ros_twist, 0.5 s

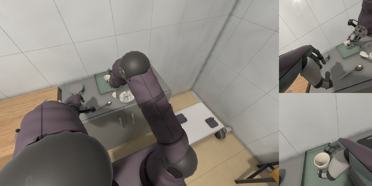R 751 -66 59, 41 62 -67, 84 -55 0, 41, tips 15 12 139, 24 68 141, 6 68 140, -9 32 67, -22 32 60. L 500 109 139, 38 -14 -92, -92 -10 -37, 13, tips 16 -21 122, 16 -63 122, 7 -35 80, -9 -33 70, -22 -32 62. Camera 43 -30 692, 58 -25 -77, -39 -92 0

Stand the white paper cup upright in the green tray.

right_twist: {linear: {x: 0.000, y: 0.005, z: -0.031}, angular: {x: 0.02, y: 0.00, z: -0.01}}
right_gripper: {position: 0.039}
right_thumb: {thumb_x: 0.000, thumb_y: 0.000, thumb_z: 0.000}
right_index: {index_x: 0.000, index_y: 0.000, index_z: 0.000}
right_middle: {middle_x: 0.000, middle_y: 0.000, middle_z: 0.000}
right_ring: {ring_x: 0.000, ring_y: 0.000, ring_z: 0.000}
right_little: {little_x: 0.000, little_y: 0.000, little_z: 0.000}
left_twist: {linear: {x: 0.000, y: 0.001, z: 0.000}, angular: {x: 0.00, y: 0.00, z: 0.00}}
left_gripper: {position: 0.013}
left_thumb: {thumb_x: 0.000, thumb_y: 0.000, thumb_z: 0.000}
left_index: {index_x: 0.000, index_y: 0.000, index_z: 0.000}
left_middle: {middle_x: 0.000, middle_y: 0.000, middle_z: 0.000}
left_ring: {ring_x: 0.000, ring_y: 0.000, ring_z: 0.000}
left_little: {little_x: 0.000, little_y: 0.000, little_z: 0.000}
